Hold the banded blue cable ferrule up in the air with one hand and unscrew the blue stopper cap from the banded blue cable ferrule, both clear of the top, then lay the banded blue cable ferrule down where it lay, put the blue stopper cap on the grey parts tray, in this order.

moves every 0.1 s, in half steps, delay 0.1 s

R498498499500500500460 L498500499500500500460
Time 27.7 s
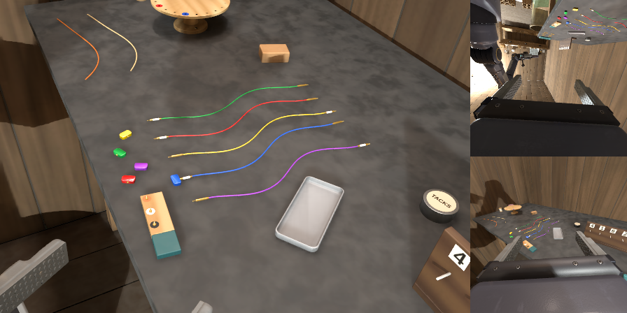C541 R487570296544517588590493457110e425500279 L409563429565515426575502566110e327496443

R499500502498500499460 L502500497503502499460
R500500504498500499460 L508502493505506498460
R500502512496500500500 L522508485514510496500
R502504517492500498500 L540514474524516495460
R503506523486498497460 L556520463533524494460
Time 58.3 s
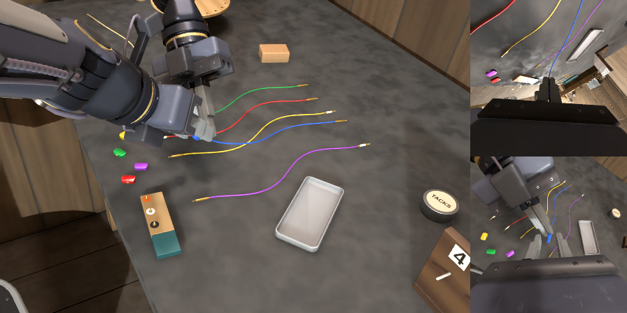C541 R494600376551571549582477448030e449513286 L497604379526564428585450485002e408542429

R497498501560582557500
R498498499558582556500
R497500501560584557500
R499500502560584557500
R497498501558580556500e523568476
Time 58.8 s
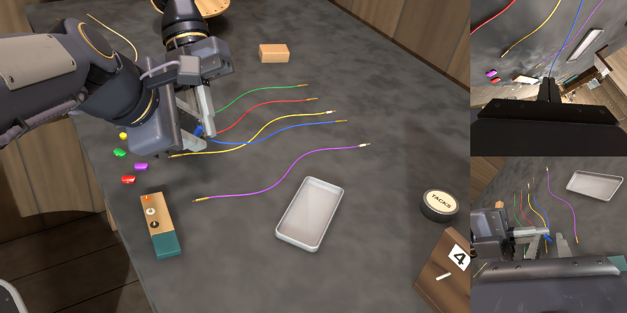C541 R494600376551571549512550414030e455528276 L497604379526564428585450485002e408543429

R497498501546564544500
R497498501534548533500
R497498501518526517500
hold
hold
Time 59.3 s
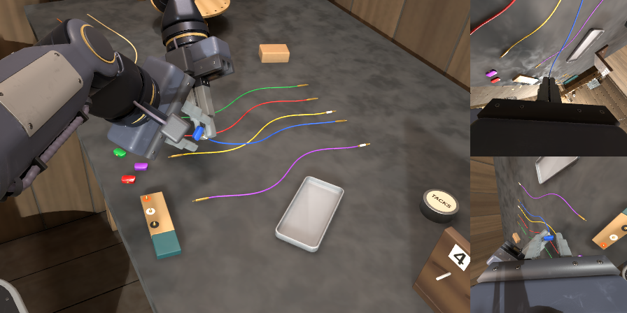C541 R494600376550571549458570442030e459540272 L497604379526565428585450485002e408542429

R497498501498500499486
hold
hold
hold
R498498499499496497500
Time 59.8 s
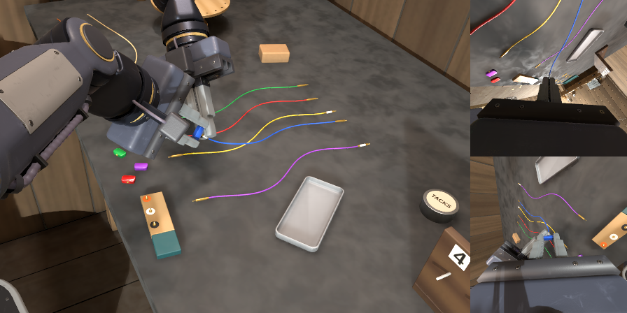C541 R494600376551571549459569441020e459540272 L497604379526564428585450485002e408542429

R498498499486482488500
R498500499473464475495
R497498501459442458500e489460515
R497498501447426447500
R497498501442418444500
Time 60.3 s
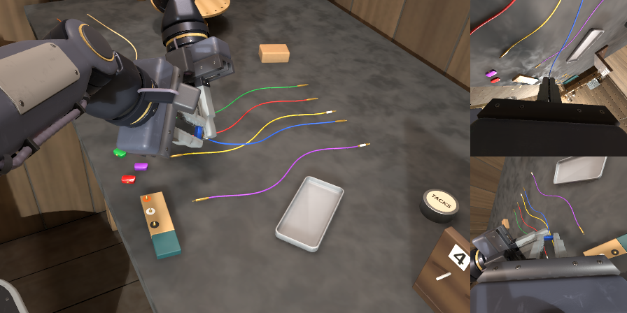C541 R494600376551571549499557418019e457534274 L497604379526564428585450485002e408542429

R497496501440416443500e481442530
R498498499441416441500
R497498501441418441500
R497498501440420443500
R497498501440418443500
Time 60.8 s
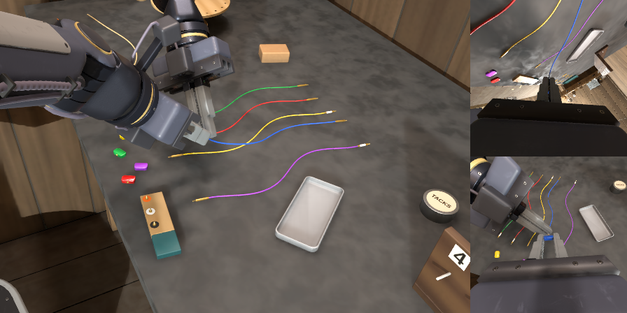C541 R494600376551571549577487437019e452518282 L497604379526565428585450485002e408542429

R497498501441416441500
R497498501442418444500e485470531
R497498501442418444500
R497498501441416441500
R497498501440418443500
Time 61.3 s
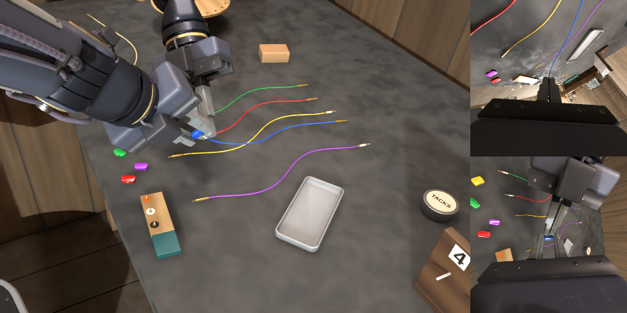C541 R494600376551570549567432528019e446507292 L497604379526565428585450485002e408542429

R497498501440418443500
R496498502442418444500
R497498501442418444500
R497498501442418444500
R497498501443418442500
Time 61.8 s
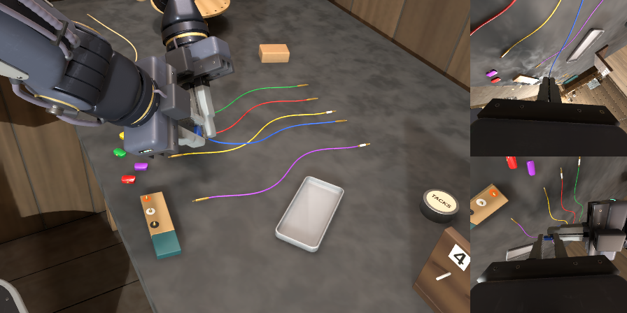C541 R494600376550571549481453586019e441500300 L497604379525565428585450485002e408542429

R497500501443418442500
R497500501440418443500
R497498501438416442500
R497498501442418444500
R497500501443418442500
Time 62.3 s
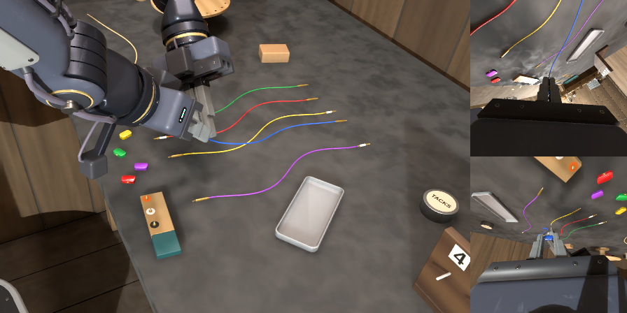C541 R494600376550571549416527546019e438496307 L497604379526565428585450485002e408542429

R498500499443418442500
R497498501440418443500
R497498501442420444500e493494521
R497498501454436456500
R498500499468454468511
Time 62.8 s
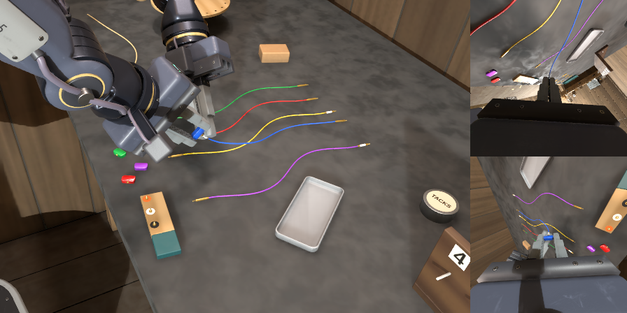C541 R494600376550571549443570457019e435494313 L497604379526565428585450485002e408542429

R497498501483476481500
R497498501494492494500
hold
R498498499503504502500
R498498499514520512500
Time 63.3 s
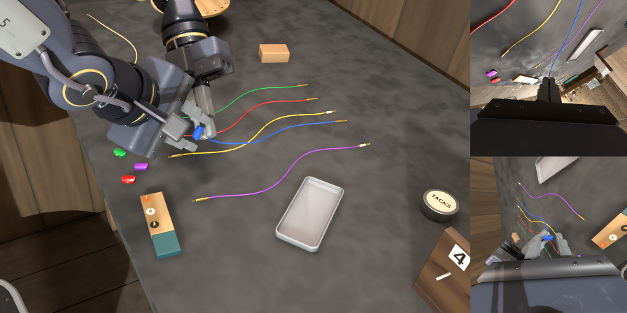C541 R494600376550571549459569441030e435494314 L497604379526564428585450485002e408542429

R497498501526538526500
R497498501542558540500
R498498499552574550500
R497498501560582557500
R497498501560582557500
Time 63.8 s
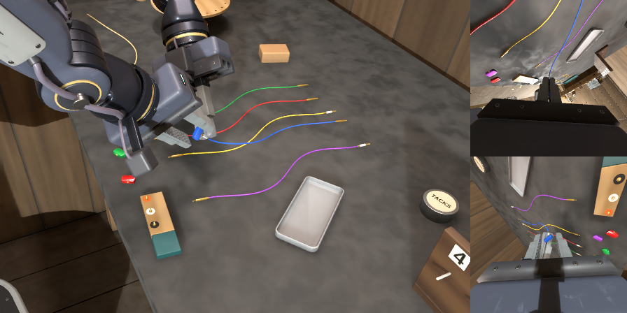C541 R494600376550571549419559498030e436495311 L497604379526564428585450485002e408542429

R497498501557582558500
R497498501559582559500
R497498501560582557500
R498498499558582556500e516516472
R497498501560584557500
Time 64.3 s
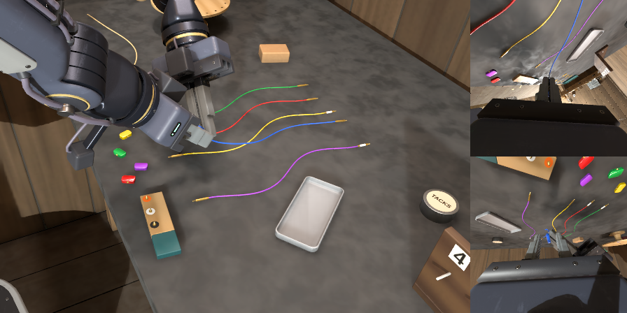C541 R494600376550571550437491577030e439497305 L497604379526565428585450485002e408542429

R497498501558582556500
R497498501560582557500
R497498501560582557500
R498498499560582557500
R497498501560582557500
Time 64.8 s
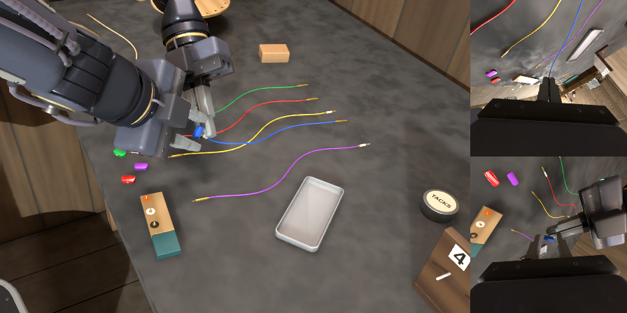C541 R494600376551571549526433569030e443502298 L497604379526564428585450485002e408542429

R497498501558582556500
R498498499558582556500e521532466
R497498501558580556500
R497498501560582557500
R497498501560584557500
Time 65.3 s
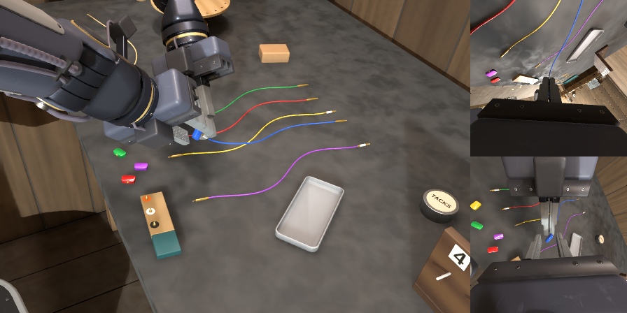C541 R494600376551571549585450484030e447509289 L497604379526565428585450485002e408542429

R498498499560584557500e524550461
R498498499558582556500
R497498501558582556500
R497498501560584557500e526562466
R497500501560582557500
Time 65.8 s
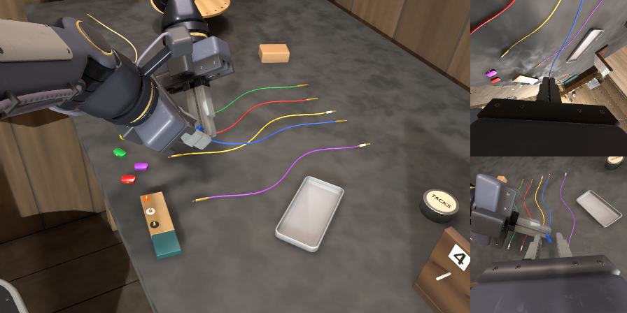C541 R494600376551571549548524415030e453521280 L497604379526564428585450485002e408542429

R497500501558582556500
R499498502556580555500
R499498502546566544500
R497498501534548533500e512546486
R497498501518524517500
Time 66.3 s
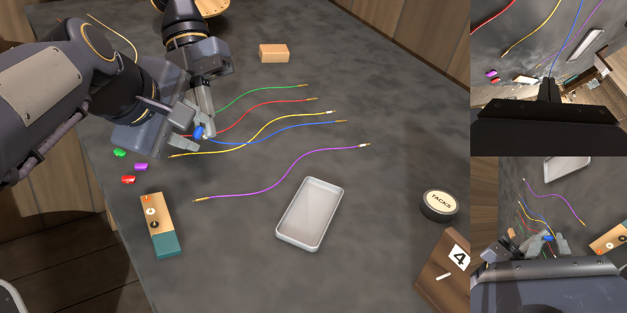C541 R494600376550571549466568435030e458538273 L497604379526565428585450485002e408542429

hold
R497498501
hold
R497498501498500499486
hold
hold
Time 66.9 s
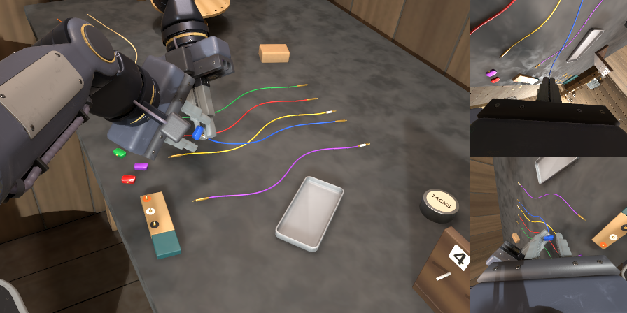C541 R494600376550572549459569441030e459541272 L497604379526565428585450485002e408542429

hold
hold
hold
hold
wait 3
R498498499499496497495
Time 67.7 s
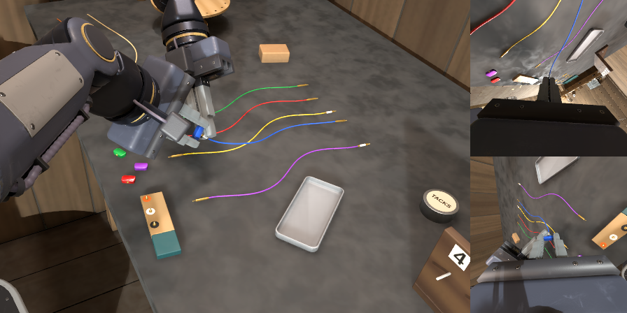C541 R494600376550572549459569441020e459541272 L497604379526564428585450485002e408542429

R498498499489482487500
R497498498474464474500
R497498501458444460500
R497498501446426449500
R497496501441418441500
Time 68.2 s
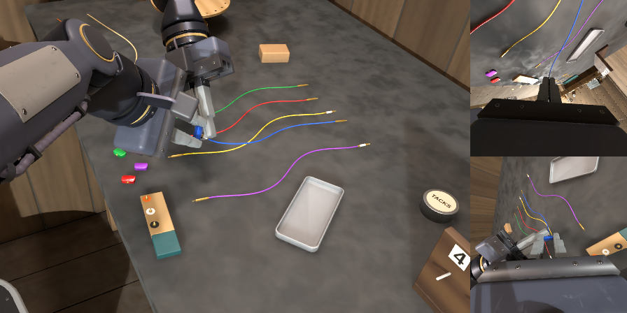C541 R494600376550571549490561421019e457534274 L497604379526565428585450485002e408542429

R496496500441416441500e481444526
R497498501440416443500
R497498501440418443500
R497496501441418441500
R497496501441416441500
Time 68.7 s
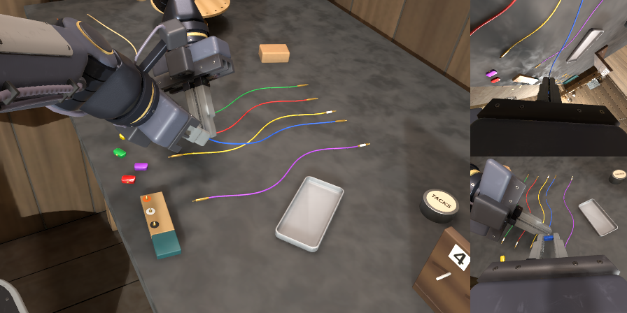C541 R494600376551571548572496431019e452518282 L497604379526564428585450485002e408542429

R497498501440416443500e481462533
R497498501438416442500
R497498501439414440500
R497496501441414441500
R496498500440416443500
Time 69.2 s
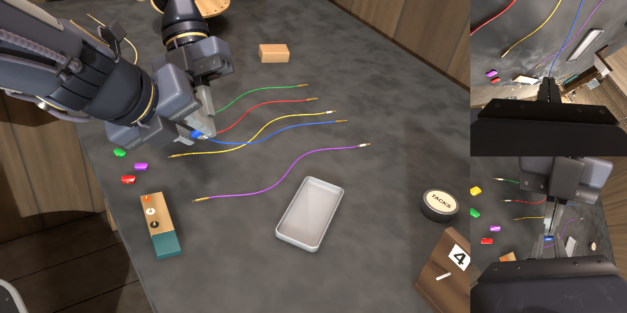C541 R494600376551571549573434518019e446507291 L497604379526564428585450485002e408543429

R496498500440418443500
R497498501443418442500
R497498501442418444500
R496498500440418443500
R497498501441418441500
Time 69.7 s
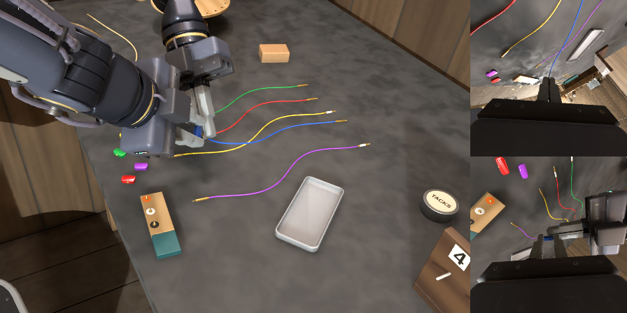C541 R494600376550571549491447585019e441500300 L497604379525565428585450485002e408542429

R497498501443418442500
R496498500440416443500
R496498500440418443500
R497498501442418444500
R497498501441418441500
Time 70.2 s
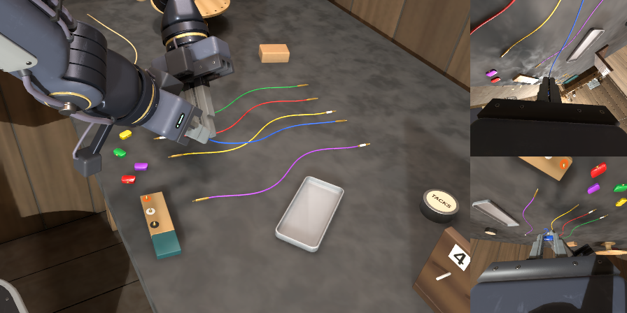C541 R494600376550571549419520555019e438497307 L497604379525565428585450485002e408542429

R498498499443420442500
R496498500442418444500e496494516
R497498501442420444500
R497498501454436456500
R497498501468454468511
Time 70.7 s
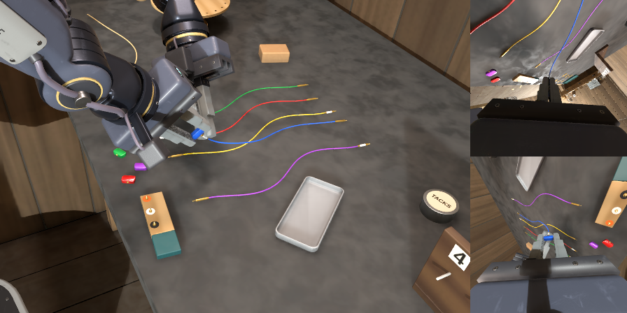C541 R494600376550571549438569464019e436494313 L497604379525565428585450485002e408542429

R498498499482476483500
R498498499494492494500
hold
hold
hold
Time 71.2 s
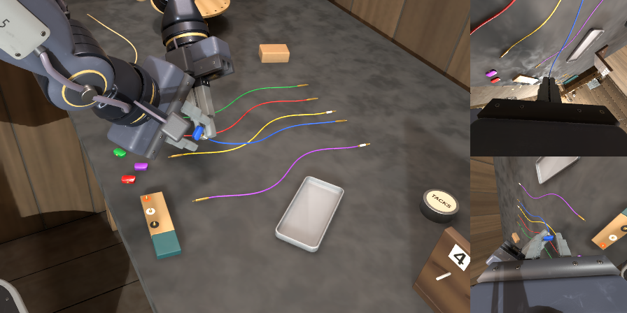C541 R494600376550571549459569440030e435494314 L497604379526565428585450485002e408542429

R497498501503504502500
R497498501514518512500
R496498500526536526500
R497498501542558540500
R497498501554576551500
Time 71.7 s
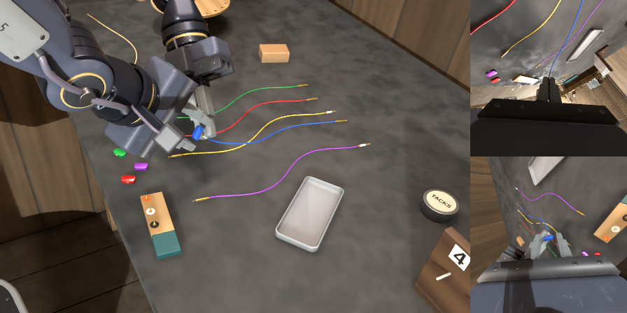C541 R494600376550571549444570455030e435494313 L497604379526565428585450485002e408542429

R497498501558582556500
R497498501558582556500
R497498501558582556500
R497498501559582559500
R497498501560580557500
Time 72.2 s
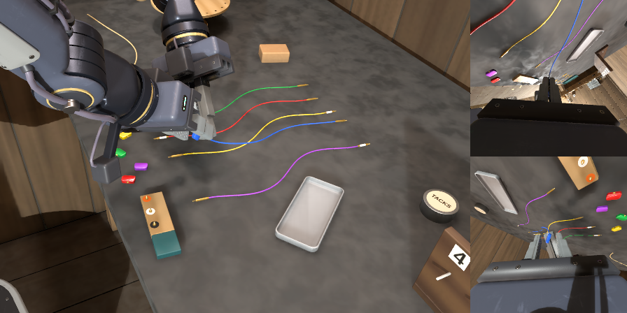C541 R494600376551571549416530545030e438496308 L497604379526565428585450485002e408542429

R497498501560582557500e515518469
R498498499558582556500
R498498499560582557500
R497498501560582557500
R497498501559584559500
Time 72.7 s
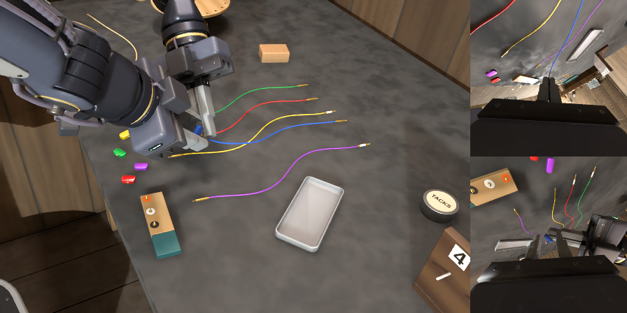C541 R494600376551571549478455587030e441500301 L497604379526564428585450485002e408543429

R497498501560584557500
R497498501560582557500e522528464
R497498501560580557500
R498498499560582557500
R498498499558582556500
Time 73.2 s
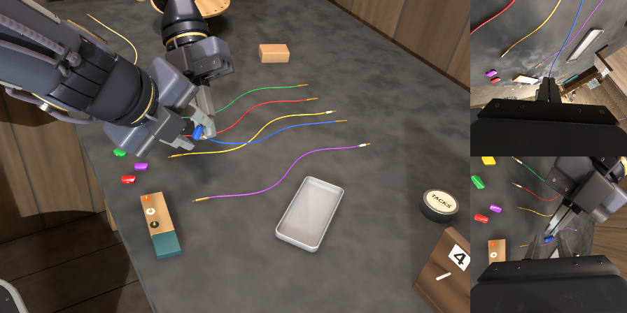C541 R494600376551571549566431531030e445506292 L497604379526565428585450485002e408542429

R497498501558582556500
R497498501560584557500
R497498501560584557500e526552462
R497498501558582556500
R497498501558582556500
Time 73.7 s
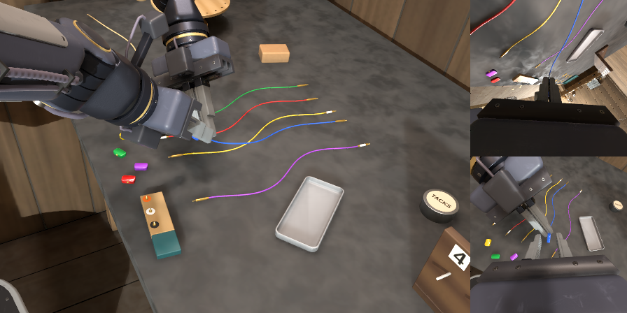C541 R494600376551571549578485440030e451516283 L497604379526564428585450485002e408542429

R497498501558582556500e525560468
R498500499560584557500
R498500499558582556500
R497498501556578555500
R497498501546564544500e516556484
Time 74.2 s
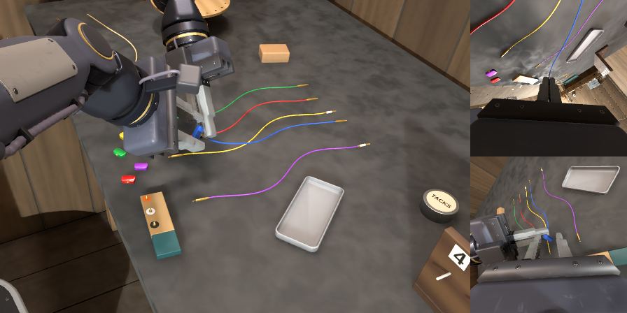C541 R494600376550571549502555417030e457532274 L497604379526565428585450485002e408542429

R499498502533548530500
R497498501518526517500
hold
R497498501
hold
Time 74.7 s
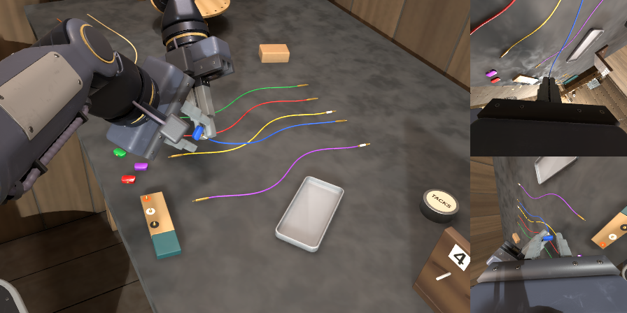C541 R494600376550571549458569441030e459541271 L497604379526565428585450485002e408542429

R497498501500500500486
hold
hold
hold
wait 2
R497498501498496496500
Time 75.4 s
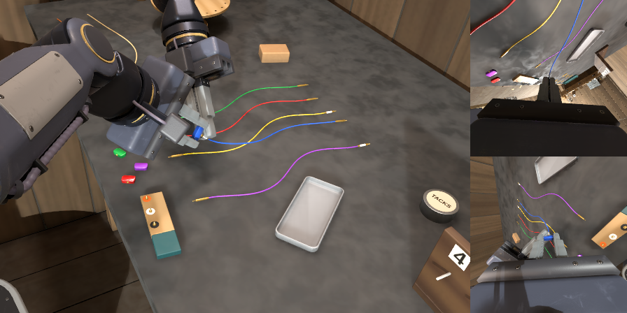C541 R494600376550571549458569441020e459541271 L497604379525565428585450485002e408542429

R497498501487482486495
R497498501474464474500
R497498501458442460500
R498498499446426449500e485446519
R498498499442418444500
